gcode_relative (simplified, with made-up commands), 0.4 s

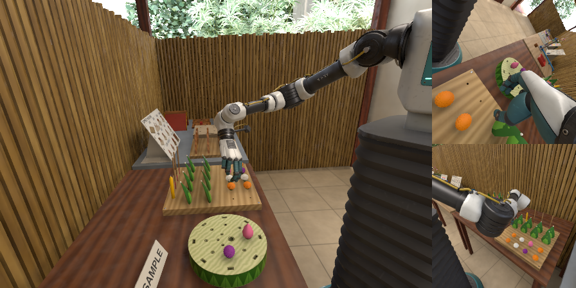R 369 -451 104, 18 -3 -98, 20 98 1, 44, tips 15 17 124, 24 76 126, 6 77 125, -10 40 66, -22 39 60. Base. Camera 788 150 493, -48 -81 -33, -85 52 -4

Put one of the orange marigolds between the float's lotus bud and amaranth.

G91 G1 X-30.7 Y-42.5 Z-24.5 A-0.3 B0.3 C9.9 S44.0
